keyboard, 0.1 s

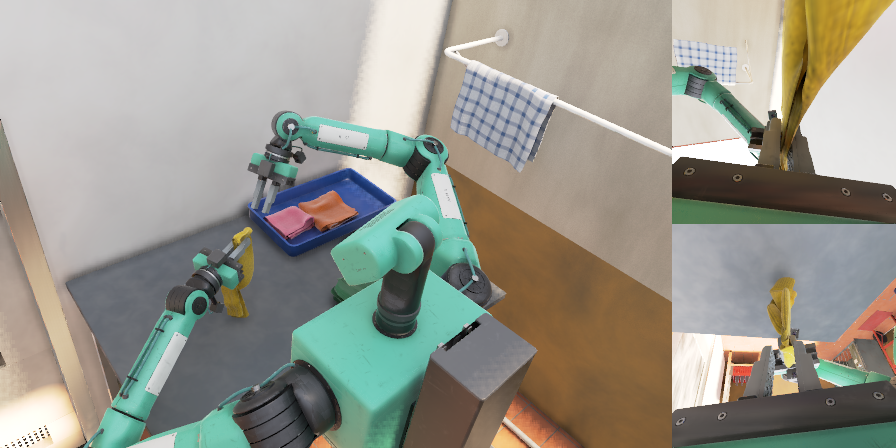R -117 787 1071, -25 85 -46, 88 0 -48, 22. L -154 849 1003, 47 -16 87, -88 -2 47, 8. Base. Camera 1100, 5 61 79, 100 -9 0

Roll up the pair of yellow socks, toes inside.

R> d2 f3 w5 k3 j2 L> x1
